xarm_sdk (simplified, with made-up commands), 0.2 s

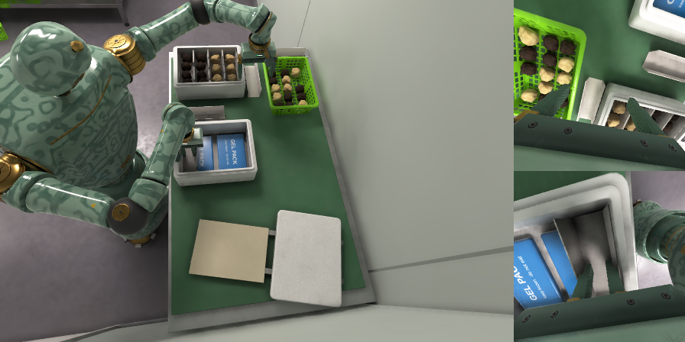R 400 86 60, 0 1 -100, -87 -50 -1, 23. L 497 433 160, 0 -1 -100, -85 -53 0, 103. Base. Camera 720 -266 921, -8 41 -91, 92 38 9
right.set_servo_cartesian([399.9, 86.4, 59.9, -179.6, 0.3, -60.0])
right.set_gripper_position(179)
left.set_servo_cartesian([496.8, 433.0, 160.0, 180.0, -0.3, -57.9])
left.set_gripper_position(794)
base.move(0.0, 0.0, 0.0)

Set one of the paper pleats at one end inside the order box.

right.set_servo_cartesian([399.8, 85.9, 59.4, -179.6, 0.4, -60.0])
right.set_gripper_position(149)
left.set_servo_cartesian([489.9, 422.7, 156.3, 179.6, -0.9, -63.9])
left.set_gripper_position(755)
base.move(-0.1, 0.1, 0.0)
